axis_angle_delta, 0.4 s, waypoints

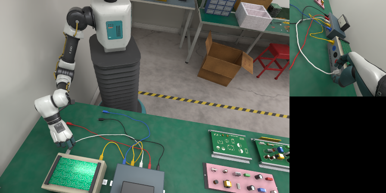R 528 -333 103, 16 -11 -98, 88 48 8, 28, tips 15 26 124, 24 68 126, 6 68 125, -10 40 66, -21 39 60. Base. Camera 894 -105 870, -58 23 -78, 28 96 8

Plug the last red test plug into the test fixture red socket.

position: -1.3 0.9 0.1; rotation: -0.04 0.04 -1.00 22.8; gripper: 2.7; thumb: 0.0 0.0 0.0; index: 0.0 0.0 0.0; middle: 0.0 0.0 0.0; ring: 0.0 0.0 0.0; little: 0.0 0.0 0.0
base: 0.0 0.0 0.0
